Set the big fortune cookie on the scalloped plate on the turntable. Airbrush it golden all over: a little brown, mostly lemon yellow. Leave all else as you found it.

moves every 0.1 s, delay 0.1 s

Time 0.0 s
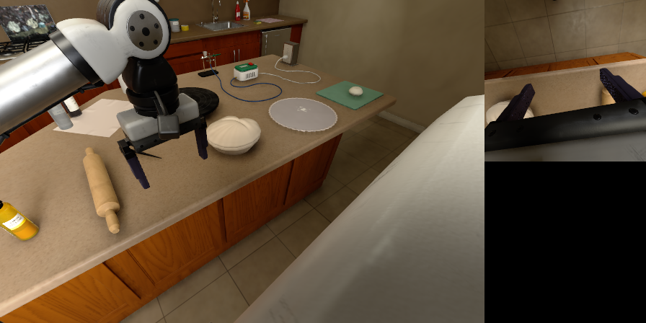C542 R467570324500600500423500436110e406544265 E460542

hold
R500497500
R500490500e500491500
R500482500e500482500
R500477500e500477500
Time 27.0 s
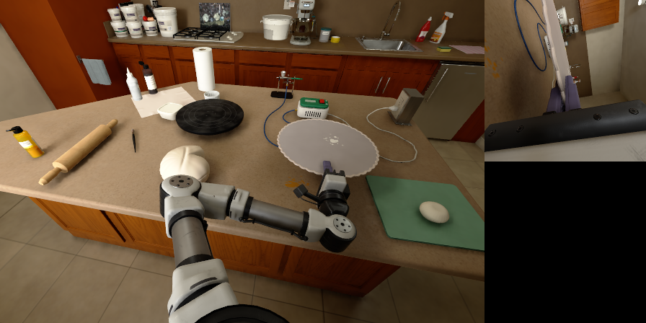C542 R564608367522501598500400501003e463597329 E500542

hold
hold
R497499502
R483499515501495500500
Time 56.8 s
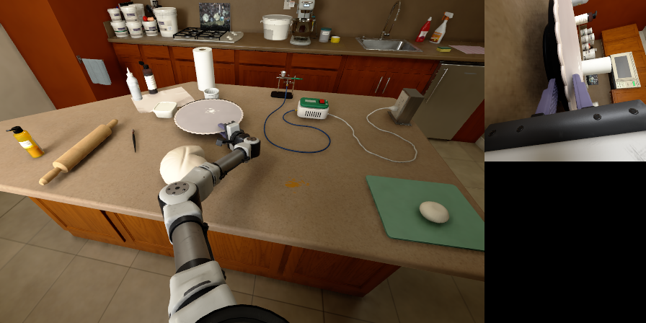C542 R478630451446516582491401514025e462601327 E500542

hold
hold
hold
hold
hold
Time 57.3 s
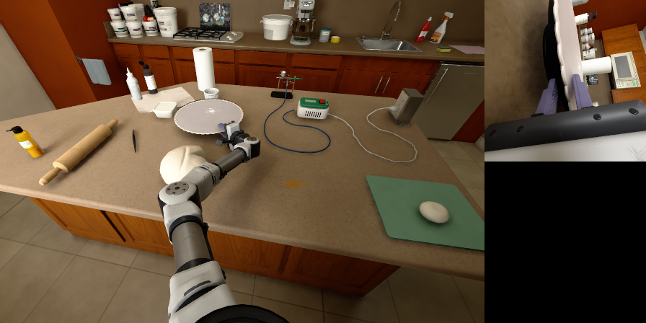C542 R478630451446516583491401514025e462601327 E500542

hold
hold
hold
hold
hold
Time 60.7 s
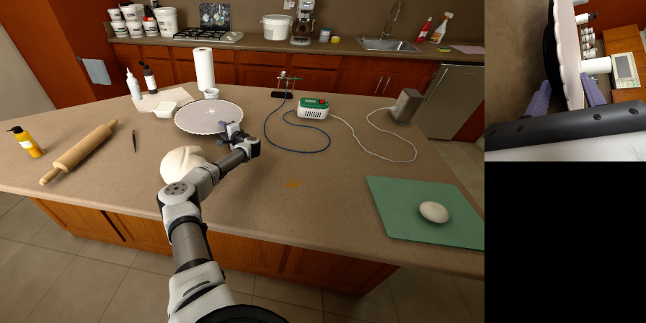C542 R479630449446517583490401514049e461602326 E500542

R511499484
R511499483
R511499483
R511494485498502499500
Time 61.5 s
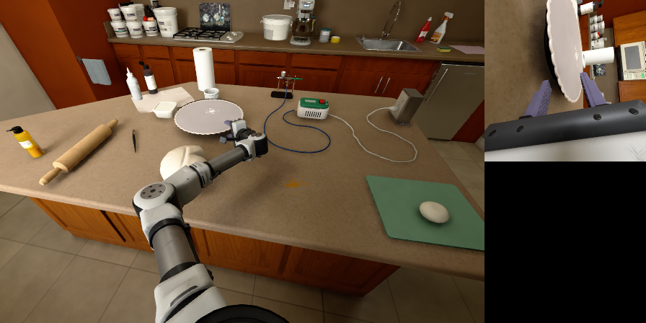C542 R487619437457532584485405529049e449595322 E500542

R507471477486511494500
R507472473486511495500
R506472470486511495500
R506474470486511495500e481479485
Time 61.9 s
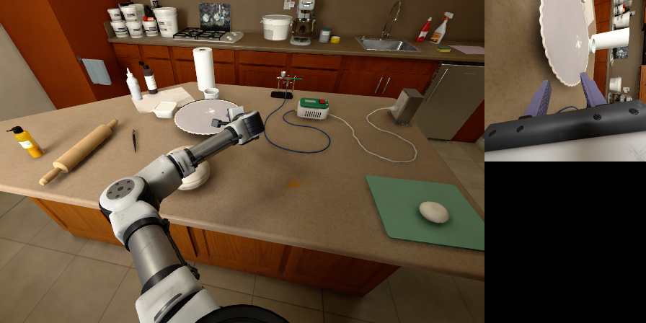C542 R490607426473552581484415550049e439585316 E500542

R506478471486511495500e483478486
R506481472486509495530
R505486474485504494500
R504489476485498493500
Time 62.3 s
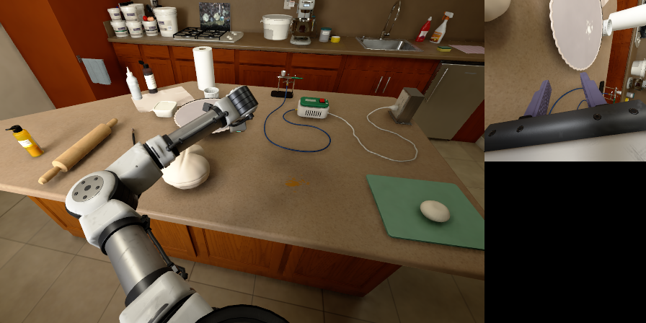C542 R492597414487569571485428568055e434577311 E500542

R504495477485495493500
R504498478485494493500
R503500479484493493500
R504500479484493493500
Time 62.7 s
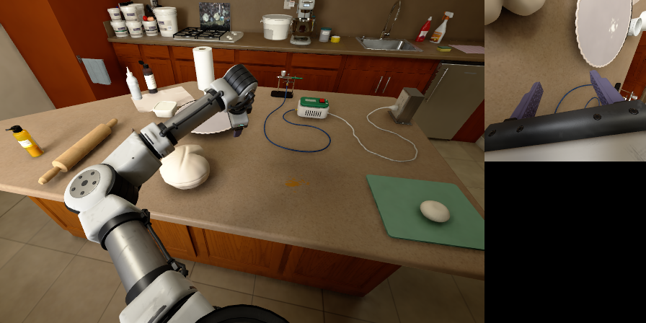C542 R493596404490585552473447580079e436574313 E500542

R504500479484493493500
R504500479485493493500e504491503
R504500479485494493500e502487501
R504499479484494493500e502483500
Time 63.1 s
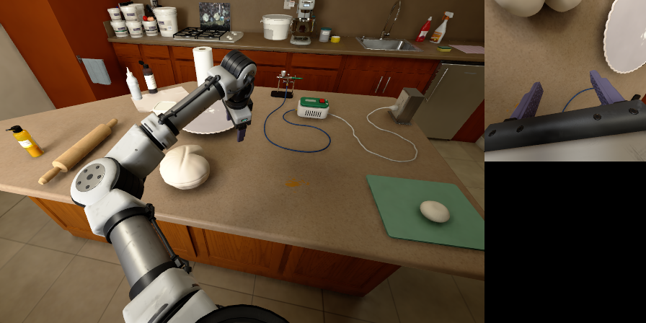C542 R495597395495595531460469586079e438571314 E500542

R505499479484493493500e502482499
R505499479485493493500e501483498
R505499479485493493500e500485497
R504498482487495494500e501487498
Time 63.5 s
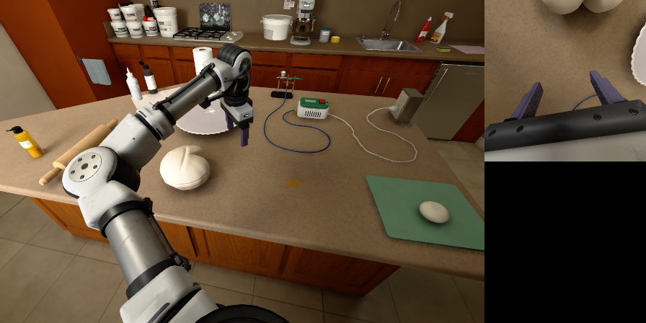C542 R497597386503600509449494586079e439564314 E500542

R502499490492497497500e501493499
hold
hold
hold
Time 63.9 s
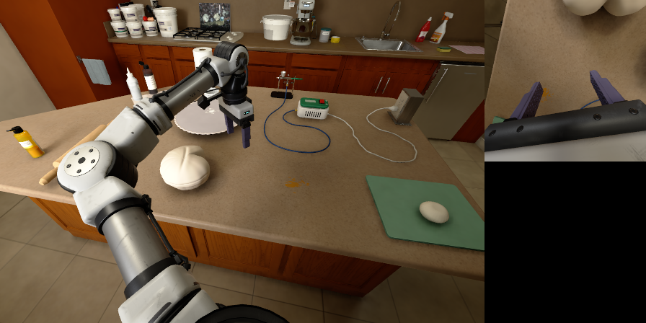C542 R497596383505600502446501584079e439562314 E500542

R500500500 B500501500
B500504498
B501510495
B502516493
B503522491
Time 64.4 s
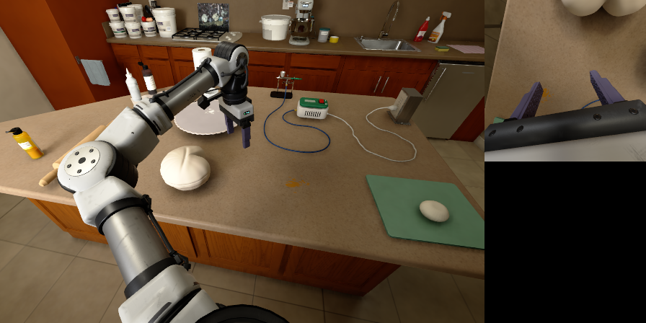C542 R497596383505600502447501584079e439563314 E500542

B504527488
B505531486
B505534484
B506537483
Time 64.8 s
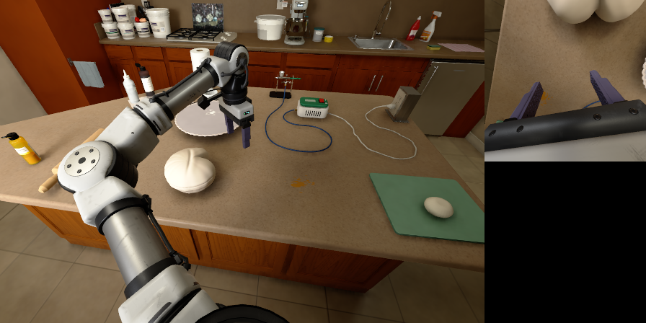C542 R497596383505600502447501584079e439562314 E500542

B506540482
B506542482
B507543481
B507542481
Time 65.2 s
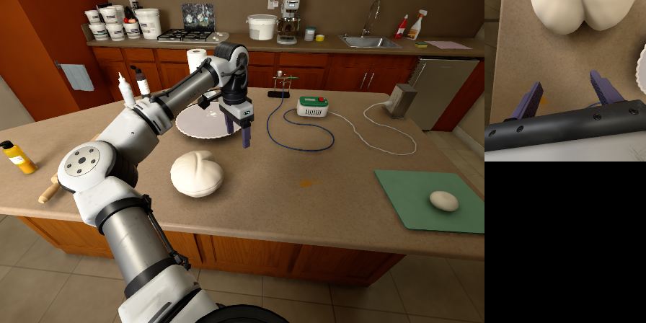C542 R497596383505600502447501584079e439563314 E500542

B507541481
B506540482
B505537483
B505534485
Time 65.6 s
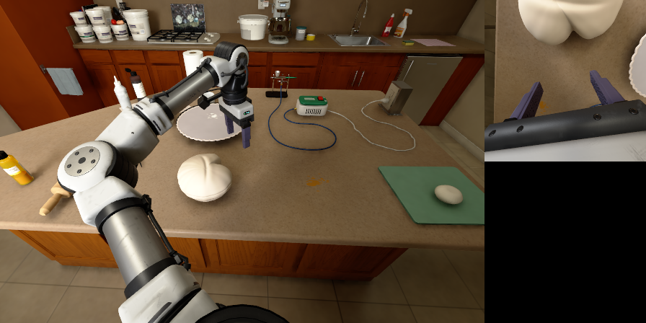C542 R497596383505600502447501584079e439562314 E500542

B505530487
B504525488
B503520490
B502515493
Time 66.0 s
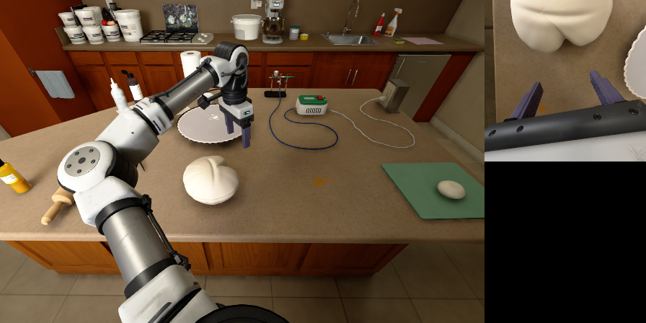C542 R497597383505600502447501584079e439563314 E500542

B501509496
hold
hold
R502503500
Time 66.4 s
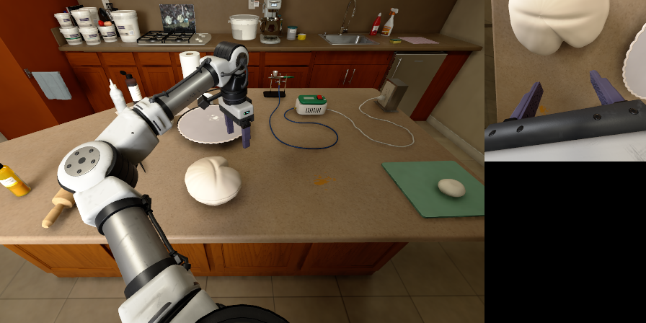C542 R497596383505600502447501584079e439563314 E500542

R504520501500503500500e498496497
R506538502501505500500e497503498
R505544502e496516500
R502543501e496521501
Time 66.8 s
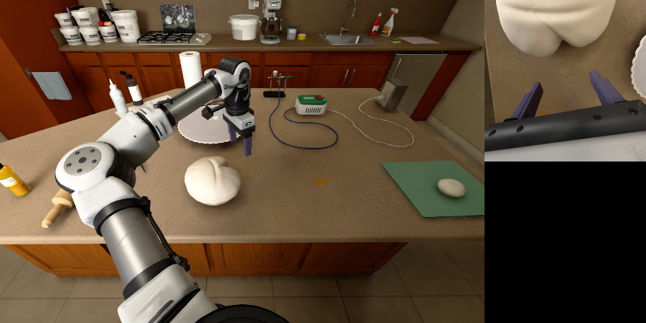C542 R499609384505600503451500587079e438565313 E500542

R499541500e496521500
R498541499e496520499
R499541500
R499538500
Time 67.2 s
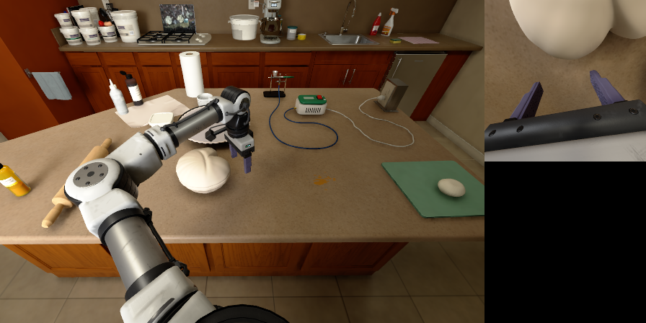C542 R499627384505600503451500587079e436574313 E500542

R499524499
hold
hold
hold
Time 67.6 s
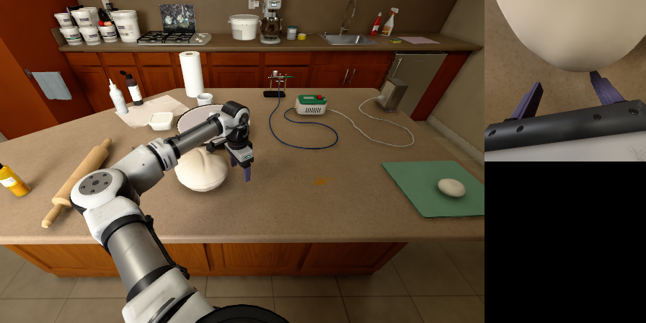C542 R499633383505600503451500587079e436578313 E500542

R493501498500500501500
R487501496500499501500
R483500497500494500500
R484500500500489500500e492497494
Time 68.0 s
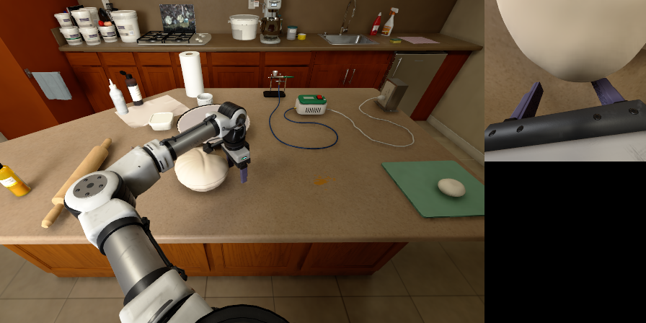C542 R494633382504600503448500585079e433578310 E500542

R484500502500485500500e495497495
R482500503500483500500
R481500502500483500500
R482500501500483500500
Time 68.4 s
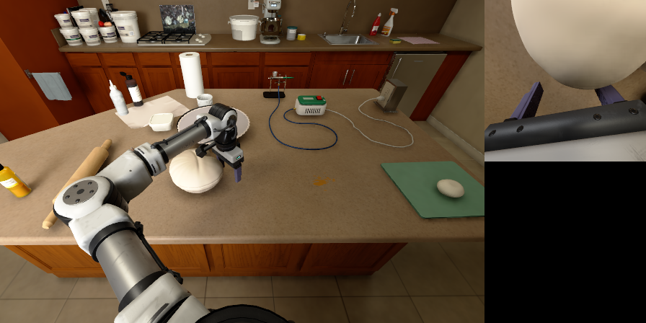C542 R487634383503600504430500571079e431578308 E500542

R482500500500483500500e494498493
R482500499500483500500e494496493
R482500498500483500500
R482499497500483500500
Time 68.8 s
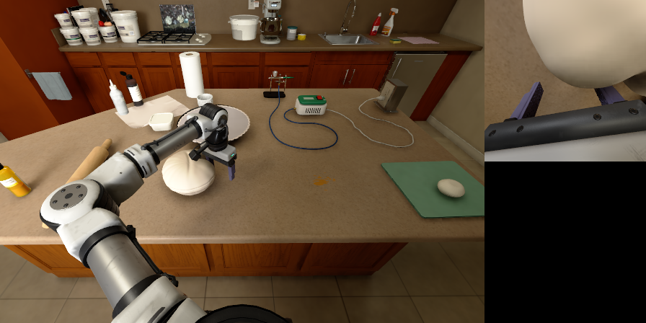C542 R480634383502600505415499552079e428577304 E500542

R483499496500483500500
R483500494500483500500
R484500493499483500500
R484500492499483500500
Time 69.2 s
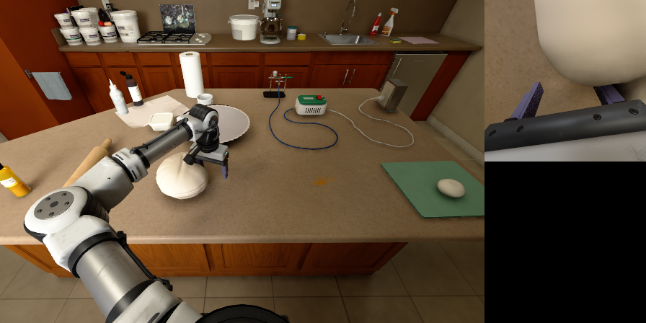C542 R473634381501600505405499530079e425577300 E500542

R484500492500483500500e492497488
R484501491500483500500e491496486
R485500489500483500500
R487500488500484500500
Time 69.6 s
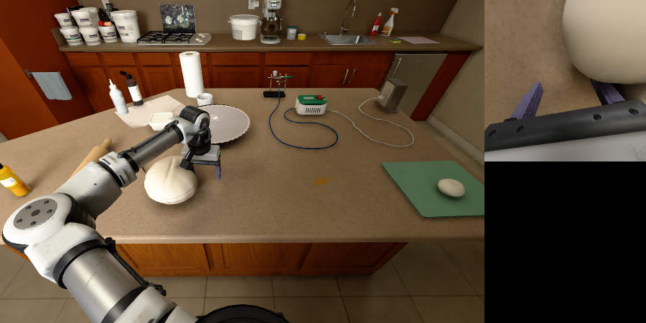C542 R467633378500600505400499506079e421576295 E500542

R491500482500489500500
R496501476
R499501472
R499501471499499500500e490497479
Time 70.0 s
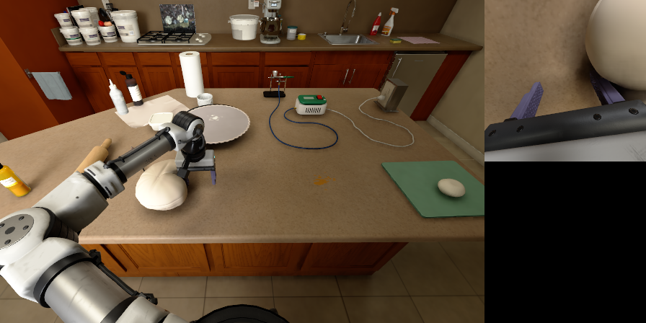C542 R465633370499600506400499496079e418576290 E500542

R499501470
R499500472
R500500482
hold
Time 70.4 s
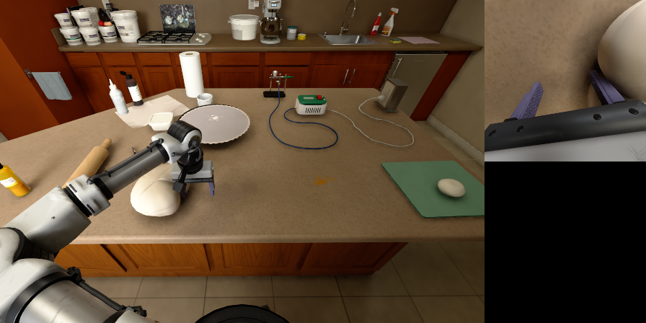C542 R464633359499600506400499496079e414576280 E500542

hold
hold
R502500508
R503499516
